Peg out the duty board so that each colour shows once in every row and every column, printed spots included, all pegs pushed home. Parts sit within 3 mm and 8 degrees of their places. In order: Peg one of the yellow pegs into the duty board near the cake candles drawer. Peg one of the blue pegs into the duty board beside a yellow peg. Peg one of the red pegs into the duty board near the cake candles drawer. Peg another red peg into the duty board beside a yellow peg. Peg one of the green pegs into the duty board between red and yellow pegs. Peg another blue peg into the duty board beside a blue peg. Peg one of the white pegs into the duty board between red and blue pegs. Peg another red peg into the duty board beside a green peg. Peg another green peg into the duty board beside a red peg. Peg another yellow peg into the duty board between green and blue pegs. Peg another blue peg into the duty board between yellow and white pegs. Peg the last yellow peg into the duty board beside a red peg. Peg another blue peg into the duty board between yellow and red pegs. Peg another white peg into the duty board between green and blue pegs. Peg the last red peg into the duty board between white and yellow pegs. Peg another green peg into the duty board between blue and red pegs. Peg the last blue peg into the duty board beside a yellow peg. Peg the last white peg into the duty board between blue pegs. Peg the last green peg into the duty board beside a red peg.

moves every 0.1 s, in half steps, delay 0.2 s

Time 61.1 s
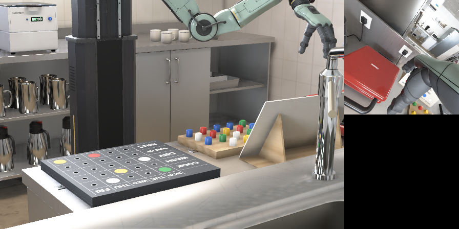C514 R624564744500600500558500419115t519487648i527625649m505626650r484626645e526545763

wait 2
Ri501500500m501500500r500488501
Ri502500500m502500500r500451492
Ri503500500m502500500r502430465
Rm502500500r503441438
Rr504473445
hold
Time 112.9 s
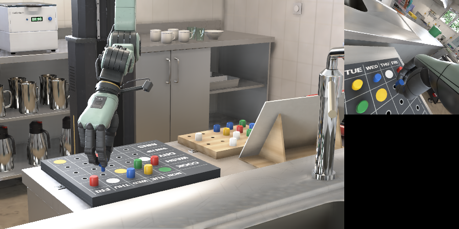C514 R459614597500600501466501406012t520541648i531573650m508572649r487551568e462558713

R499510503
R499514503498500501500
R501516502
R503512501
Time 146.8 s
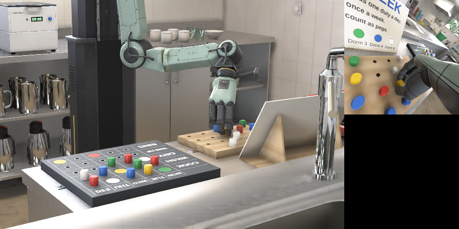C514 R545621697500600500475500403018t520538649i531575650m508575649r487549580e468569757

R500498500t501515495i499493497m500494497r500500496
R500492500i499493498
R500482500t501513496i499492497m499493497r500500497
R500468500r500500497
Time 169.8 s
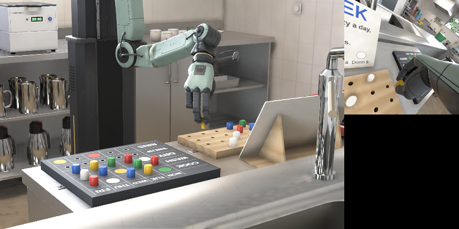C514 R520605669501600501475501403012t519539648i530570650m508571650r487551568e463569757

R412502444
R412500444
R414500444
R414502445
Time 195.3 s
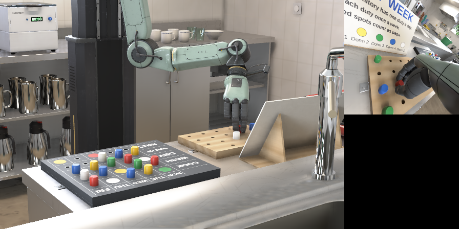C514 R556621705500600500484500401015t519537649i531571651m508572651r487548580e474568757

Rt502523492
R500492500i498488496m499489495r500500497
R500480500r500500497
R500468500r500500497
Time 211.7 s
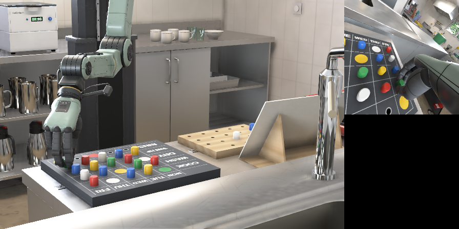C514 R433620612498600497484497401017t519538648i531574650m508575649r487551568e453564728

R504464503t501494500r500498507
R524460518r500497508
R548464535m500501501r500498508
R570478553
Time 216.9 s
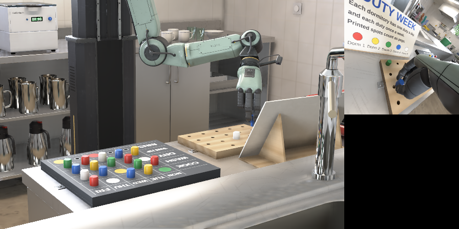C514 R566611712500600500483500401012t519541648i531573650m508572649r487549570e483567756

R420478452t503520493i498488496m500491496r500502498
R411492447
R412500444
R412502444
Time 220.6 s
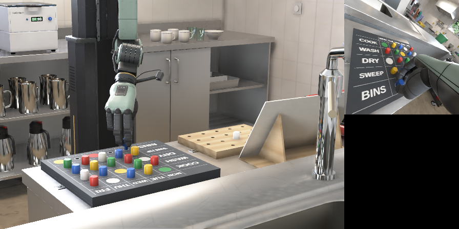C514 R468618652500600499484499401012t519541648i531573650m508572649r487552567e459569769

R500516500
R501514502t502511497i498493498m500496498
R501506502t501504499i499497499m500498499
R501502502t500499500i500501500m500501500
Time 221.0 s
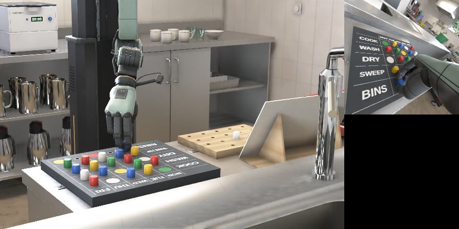C514 R468621652500600499484499401012t519541648i531573650m508572649r487552567e459569769

R500500500
Rt500499500i500501500m500501500
R502494499t500499500m500501500
R501486502t500497500i500503500m500503500
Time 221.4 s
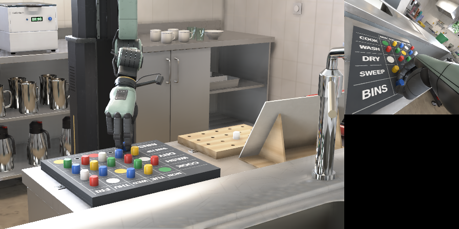C514 R468621652500600499484499401015t519539648i531574650m508573649r487552567e459569769

R500474500t500493500i500506500m500507500r500499503
R503464501m500507501r500497507
R524460509m500504501r500497508
R549462519i499501500r500498508
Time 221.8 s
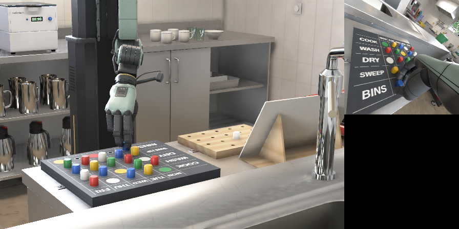C514 R468617652500600499484499401025t519535648i531579650m508578649r487551569e459569768

R574474529r500500505
R591486539r500500504
R599496542
R599500542
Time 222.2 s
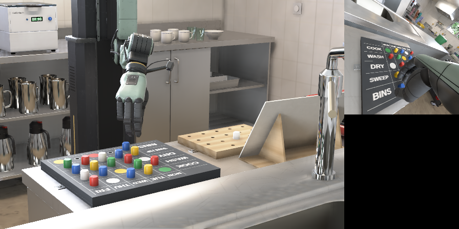C514 R481610657499600499483499401029t519532648i531581650m508581650r487548578e457569770

R600500539
R600500539
R601502541
R601502541
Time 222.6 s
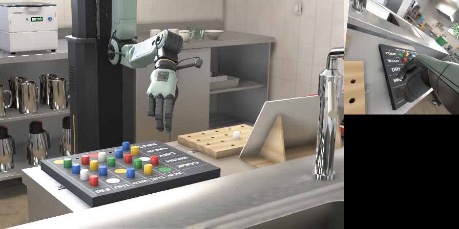C514 R503609667499600498483498401029t519532648i531581650m508581650r487548580e456569766

R601502541
R601500541
R601500541504500498500
R598502540
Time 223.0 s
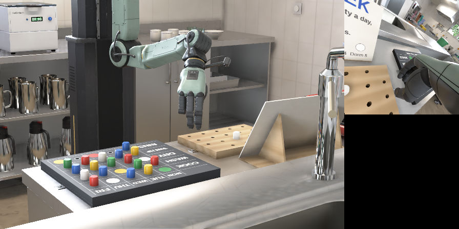C514 R525609676499600498483498401029t519532648i531581650m508581650r487548580e462569759

R592510536
R580518533
R555524523
R529524510
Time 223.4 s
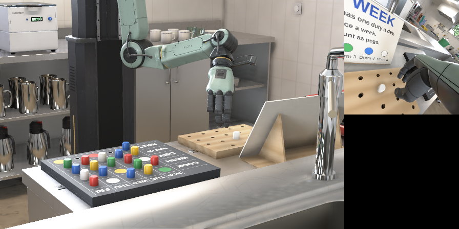C514 R546611684499600499483499401029t519532648i531581650m508581650r487548580e473568754

R511516504
hold
hold
R500512500
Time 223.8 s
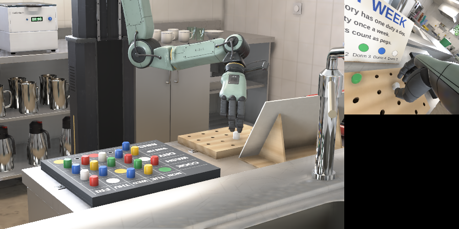C514 R552615687499600500483500401029t519532648i531581650m508581650r487548580e476568753

R501526502i500498500m500499500
R501528502t500504500i500495500m500495500
R500524500i500495500
Ri500495500m500495500
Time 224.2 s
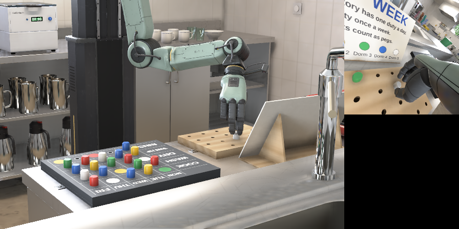C514 R552619687500600500483500401029t519532648i530580650m508580650r487548580e475568753

R498504501t500503500i500496500m500496500
R500500500t500503500
Ri500497500m500496500
Rt500503500i500494500m500495500
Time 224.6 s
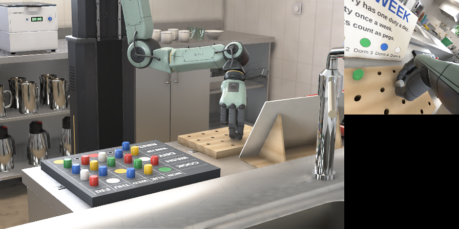C514 R552621687500600500483500401018t519537648i531574650m508574650r487548580e475568753

Rt500499500m500498500
Rt501504499i500498499m500498499
Rt502514496i499496497m500495497r500500497
Rt502518495i499494497m500494497r500500496
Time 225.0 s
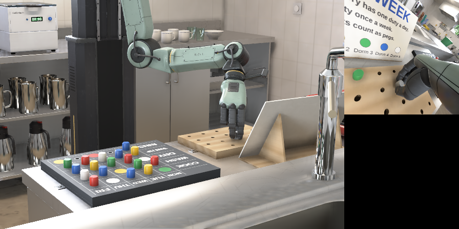C514 R552621687500600500483500401015t519536649i531570651m508571650r487548580e475568753

R500498500
R500490500t501515496i498492498m500493497r500500496
R500482500
R500470500r500500497
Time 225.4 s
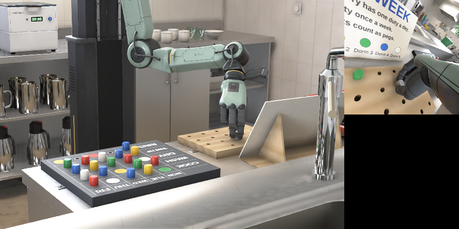C514 R552620687500600500483500401012t520539648i531571650m508571650r487548575e475568753

R497458499t501516495i499491497m499492497r500501497
R481448492r500501497
R460448481t502518494m499491496r500501497
R435462471t502519494i498490497r500501497
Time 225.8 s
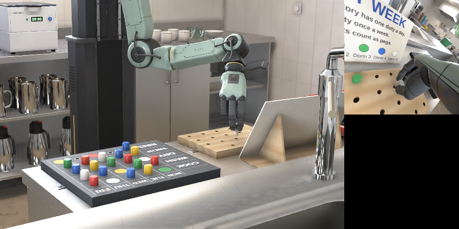C514 R551611686500600500483500401012t519539648i531571650m508571650r487549571e475568753

R416478462t502521493i497489496m500490495
R407492458r500501498
R407498458i498489496r500502499
R407500458
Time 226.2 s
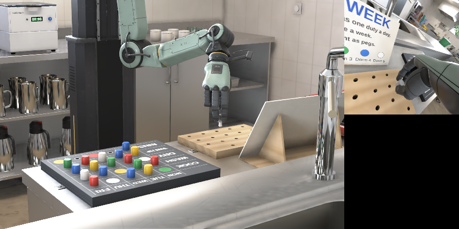C514 R534605678500600500483500401012t519539648i530571650m508571649r487550568e465569756

R409500457
R409500457
R408500460
R407500458
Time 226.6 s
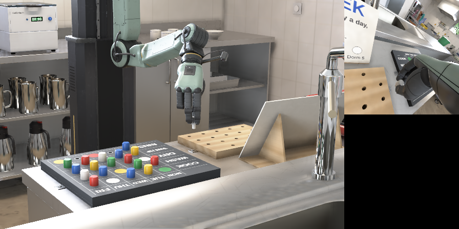C514 R513605669500600501484501401012t519539648i531570650m508571649r487552567e458569762

R407500458
R407500458
R407500458
R407500458
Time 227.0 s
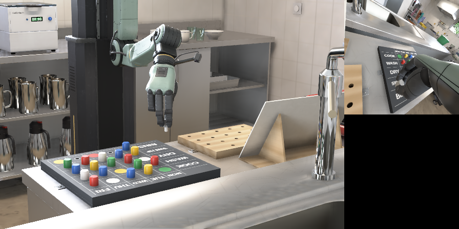C514 R492605660501600501484501401012t519539648i531570650m508571649r487552567e458569766

R407502458
R409506457
R411510458
R423522463
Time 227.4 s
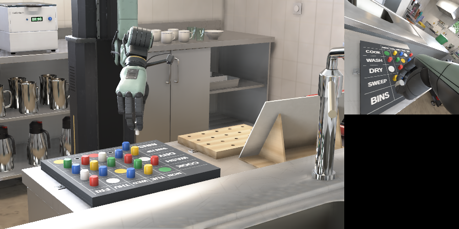C514 R471606651501600501484501401012t519539648i531570650m508571649r487552567e460569764

R441534473
R466534485
R488530494
R499518498
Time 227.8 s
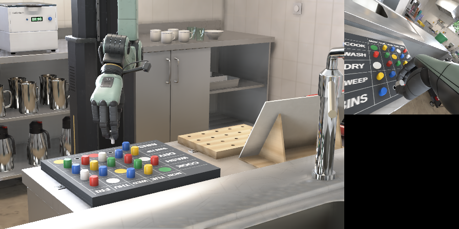C514 R458612645501600500483501401012t519539648i531570650m508571649r487552567e460569760

hold
hold
R500500500
R500502500
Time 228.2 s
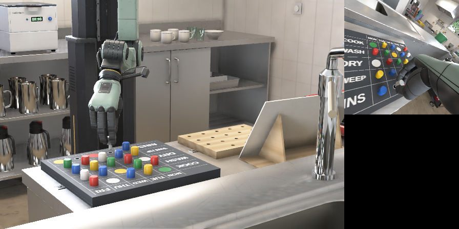C514 R458614644500600500483500401012t519539648i531570650m508571649r487552567e460569760

R500504500
R499508498
R499514498
R500518500
R500512500
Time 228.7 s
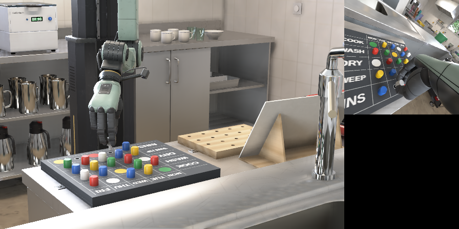C514 R457616644500600500483500401012t519539648i531570650m508571649r487552567e460569760

hold
hold
R500508500
R500516500t503521493
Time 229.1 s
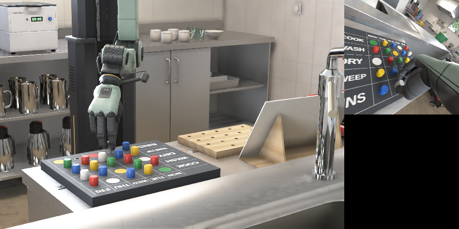C514 R457618644500600500483500401012t519539648i531570650m508571649r487552567e460569760

R500518500
R500514500t502516495i498492497m499493497
Rt501506499i499497499m500498499
R500500500t499500500i500501500m500501500
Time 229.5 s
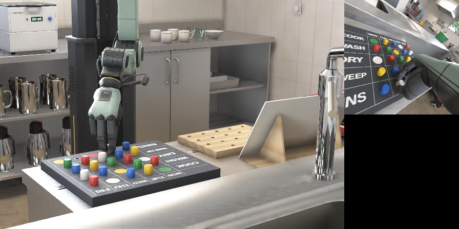C514 R457621644500600500483500401012t520539648i531570650m508571649r487552567e460569760

R500500500t500499500
R500498500i500501500m500501500
R500492500t500499500i500501500m500501500
R500484500t500498500i500503500m500503500
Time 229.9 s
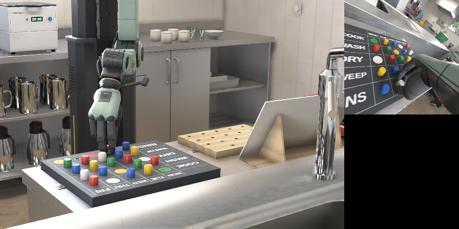C514 R457621644500600500483500401015t519537649i531572650m508572650r487552567e460569761

R500474500t500493500i500509500m500508500r500498503
R505464502t500493500m500508500r500497507
R525460510t500496500i500505500m500505500r500497508
R549466519t501500500r500499507
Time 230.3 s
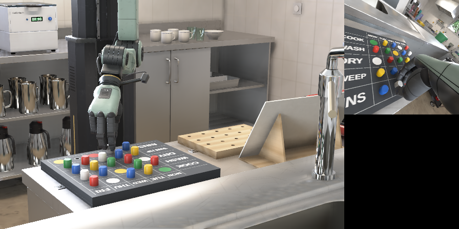C514 R458616644500600500483500401026t519533649i531578650m508578650r487551569e460569760

R574478529t500501500i499500500r500500505
R591488534
R598496538r500500502
R598498538
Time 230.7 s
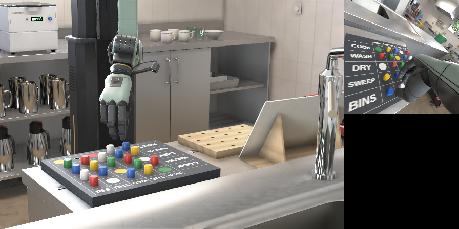C514 R470610649500600500483499401030t519531649i531581650m508581650r487549578e460569764

R596500539
R596502539
R598502538
R599502537
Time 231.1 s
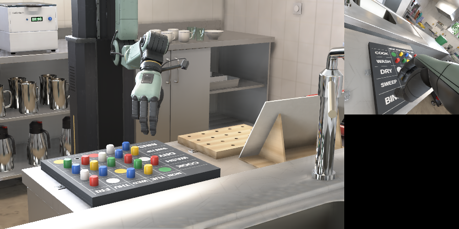C514 R492609658499600499483499401030t519531649i530581650m508581650r487549579e458569765

R598500538
R598500538
R598502538
R599500537
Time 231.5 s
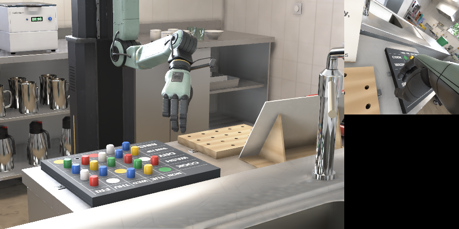C514 R514609666499600499483499401030t519531649i530581650m508581650r487549579e460569760

R597500536
R597500536
R598500538
R598500538
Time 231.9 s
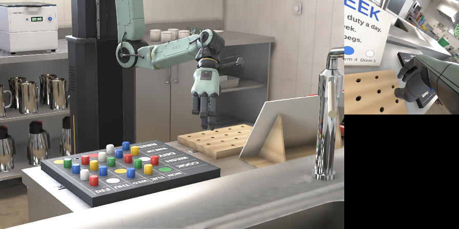C514 R535609674499600499483499401030t519531649i530581650m508581650r487549579e469569754

R598500538
R598500538
R598502538
R595502537
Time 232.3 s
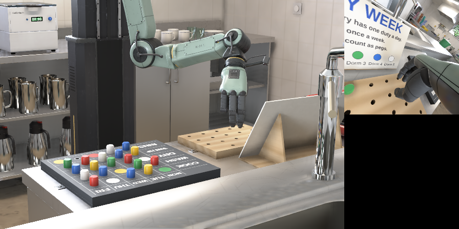C514 R557609683499600499483499401030t519531649i530581650m508581650r487549579e484566750

R584508533
R571518528
R549522519
R524522509
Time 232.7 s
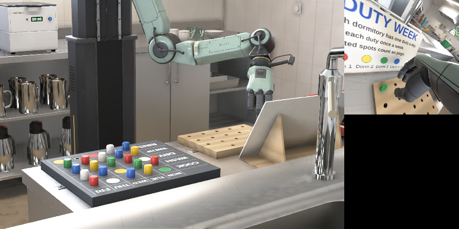C514 R577611691499600500483499401030t519531649i530581650m508581650r487549579e498561748

R508514503
hold
hold
hold
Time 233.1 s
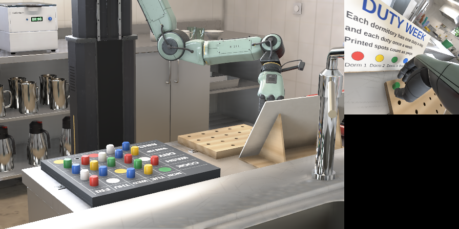C514 R582615693500600500483500401030t519531649i530581650m508581650r487549579e501560748

R500514500
R498526501t500501500i500498500m500499500
R498528501t500505500i500494500m500495500
R500522500
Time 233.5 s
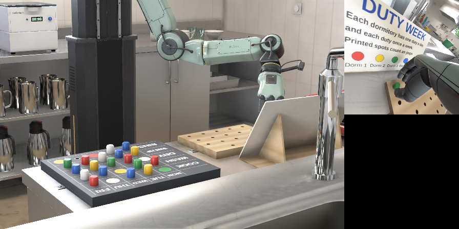C514 R582617693500600500483500401030t519531649i530581650m508581650r487549579e501560748

R500512500t500504500i500494500m500495500
Rt500504500m500496500
Rt500501500i500499500m500499500
Rt500506499i500496499m500497499
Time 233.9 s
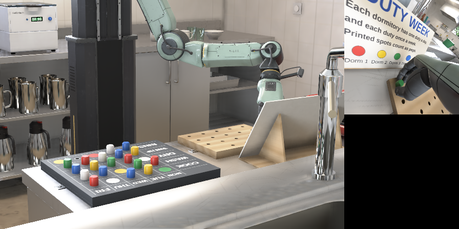C514 R582621693500600500483500401019t519536649i530574650m508575650r487549579e501560748

Rt501513496i499492497m499494497r500500497
Rt501512497i499493498m500495498
Rt502511497r500500496
R500494500t502513496i499493498m500495498r500500497
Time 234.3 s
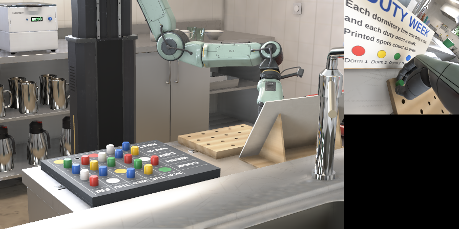C514 R582621693500600500483500401013t519540648i531572650m508572649r487549578e501560748

R500486500r500500497
R500474500t502513496i499491497m499493498r500500497
R500462500r500501497
R488454494
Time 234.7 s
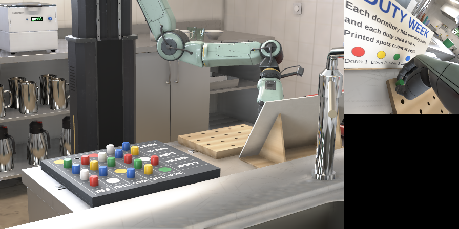C514 R582619693500600500483500401013t519540648i531572650m508573649r487549574e501560748

R468448484m500495498r500501497
R442454475t502514496i498490497m500495498r500501497
R417470464t502517495i498489497m500494498
R404486457t502519494i497488496m500493497r500501498
